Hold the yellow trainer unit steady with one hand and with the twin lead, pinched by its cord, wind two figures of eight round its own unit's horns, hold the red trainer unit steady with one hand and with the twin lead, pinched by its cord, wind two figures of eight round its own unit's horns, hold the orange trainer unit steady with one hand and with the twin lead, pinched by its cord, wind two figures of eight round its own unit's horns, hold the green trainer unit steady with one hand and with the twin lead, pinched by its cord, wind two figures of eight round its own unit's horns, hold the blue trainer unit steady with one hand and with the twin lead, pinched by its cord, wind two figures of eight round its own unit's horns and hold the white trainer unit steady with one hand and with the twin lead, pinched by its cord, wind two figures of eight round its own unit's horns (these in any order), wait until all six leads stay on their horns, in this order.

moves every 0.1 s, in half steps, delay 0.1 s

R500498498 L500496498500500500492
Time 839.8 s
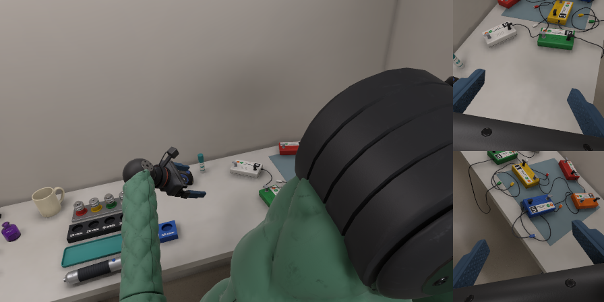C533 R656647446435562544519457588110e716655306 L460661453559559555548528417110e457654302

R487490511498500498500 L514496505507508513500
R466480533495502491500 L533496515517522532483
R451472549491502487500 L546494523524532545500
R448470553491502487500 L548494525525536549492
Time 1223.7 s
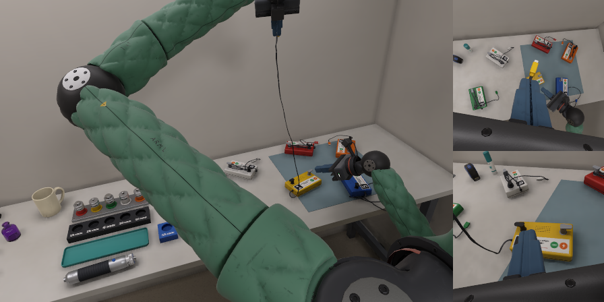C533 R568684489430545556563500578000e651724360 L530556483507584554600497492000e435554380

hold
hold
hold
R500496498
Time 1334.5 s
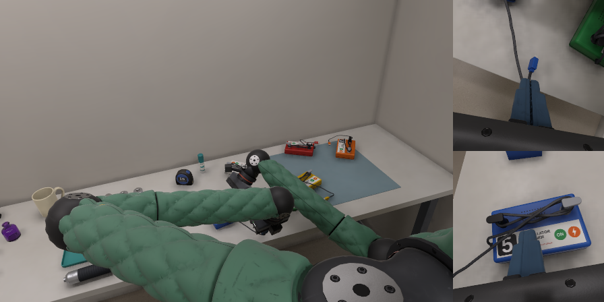C533 R478705465437571469455500590000e601699397 L513703433483591537590499543000e414611360

R501514494 L423492448
L417492447498498500500
R502514496 L415492449496496500500e462476400
L409486465
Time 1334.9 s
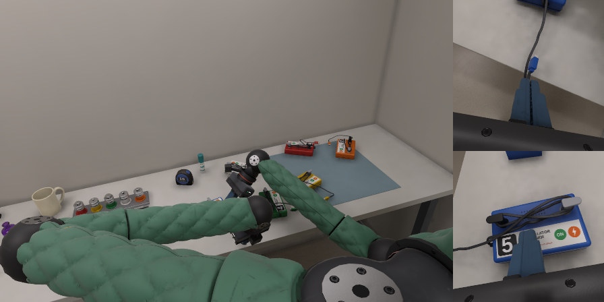C533 R478705465437571469456500590000e601699397 L495701422483591536589499545000e404608340

L407480486498496502500
L404478498
L401476504498496502500
L402470510
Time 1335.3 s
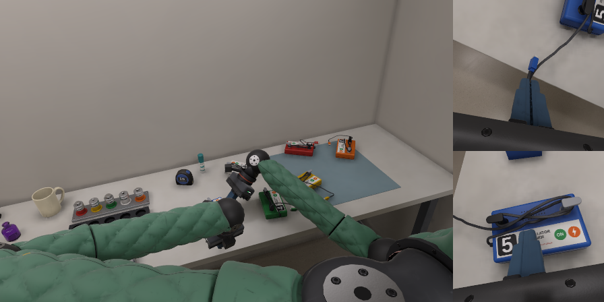C533 R478705465437571469456500590000e601699397 L475698418481592534588500547000e398603321

L412464517500496500500
L434448533498496500500e496476481
L463430550e500470516
L478422560500498502500
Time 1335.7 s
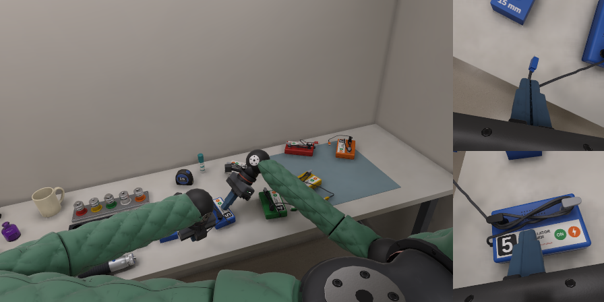C533 R478705465437571469456500590000e601699397 L456691422481592533587500550000e396598310

L480426558500496502500
L483436549
L484450537498498500500
L492470519
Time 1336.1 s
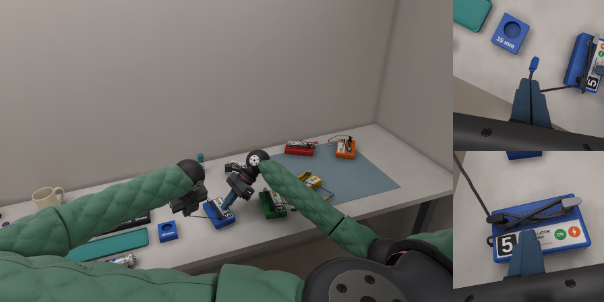C533 R478705465437571469455500590000e601699397 L452676434480593532586501551000e397593315

hold
hold
hold
hold
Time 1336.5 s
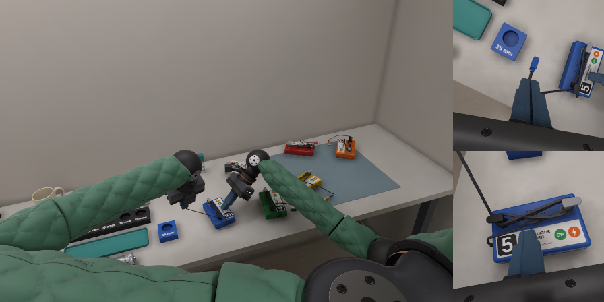C533 R478705465437571469455500590000e601699397 L450673437480593531586501552000e397592316

L506494503
L516482522500498498500
L528468545503494494500
L537458568503492490500e515484570
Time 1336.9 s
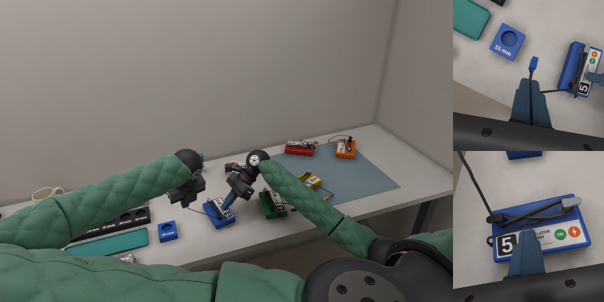C533 R478705465437571469455500590000e601699397 L451673438480593531586501552000e397592318

L542458583501494490500
L535472594501494490500
L526492601501492488500
L520512601503492488500e531514590
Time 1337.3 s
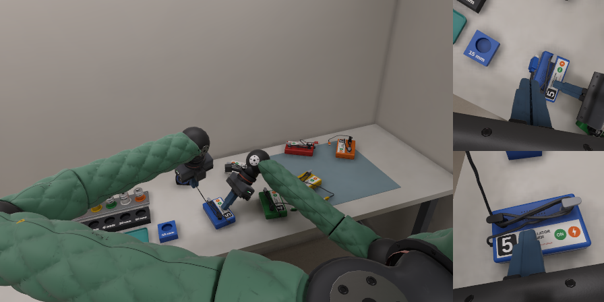C533 R478705465437571469455500590000e601699397 L459665455485594531583494556000e401589334

L522526597503492488500e535516590
L523540589501492488500e534528584
L524554581501492486500e536536578
L516570564500490484500
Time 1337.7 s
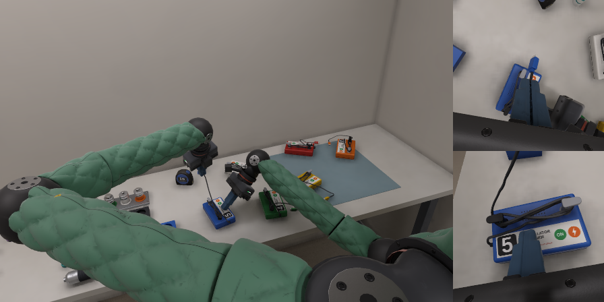C533 R478705465437571469455500590000e601699397 L464671476492595531578487561000e408592351

R504510496 L507586549498488482500
R514496501 L503584534498488482500
R527474509 L507576527498490484500
R545442517e517482530 L511554515
